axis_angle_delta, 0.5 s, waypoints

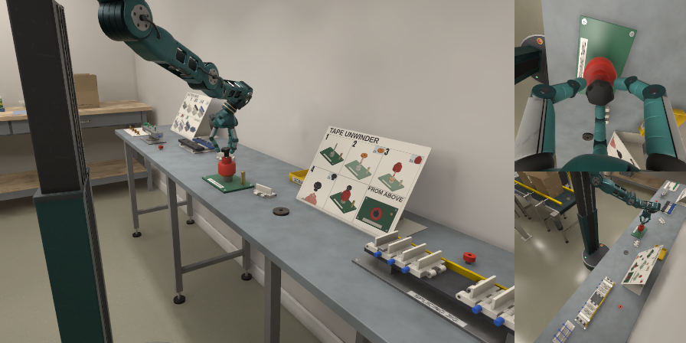R 433 376 151, 0 1 -100, 99 -10 0, 49, tips 0 -33 153, 28 16 152, -29 16 153. Base. Camera 56 -1075 517, 32 90 -30, 94 -33 0

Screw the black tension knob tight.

position: 0.0 0.0 0.0; rotation: -0.11 0.04 -0.99 2.9; gripper: 2.7; thumb: 0.0 0.7 0.0; index: -0.4 -0.2 0.0; middle: 0.5 -0.3 0.0
base: 0.0 0.0 0.0
